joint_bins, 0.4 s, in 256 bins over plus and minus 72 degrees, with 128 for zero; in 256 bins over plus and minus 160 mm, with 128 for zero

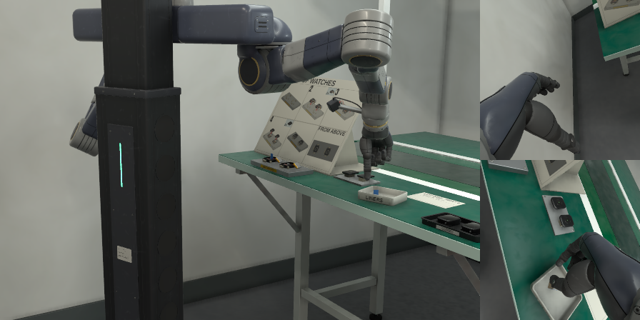R joints 103 103 -110 120 94 -39 -6, 329 -361 57, -16 -5 -99, 93 32 -17, 8, tips 15 30 124, 16 63 125, 6 44 73, -10 41 65, -22 39 59. L joints 85 46 -42 115 56 -105 -7, 375 418 141, 0 0 -100, -100 0 0, 96, tips 15 12 123, 21 -106 124, 4 -106 125, -13 -107 122, -28 -104 102. Torso joints 456. Base. Camera -1082 -975 411, 79 57 -21, 58 -81 0

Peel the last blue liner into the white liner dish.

99 127 136 143 86 115 210 20 128 128 128 128 127 128 128 128 129 128 127 129 128 128 128 128 128 128 128 128 128 128 255 128 128 128 128 128 128 128 128 128 128 128 128 128 128 128 129 128 128 128
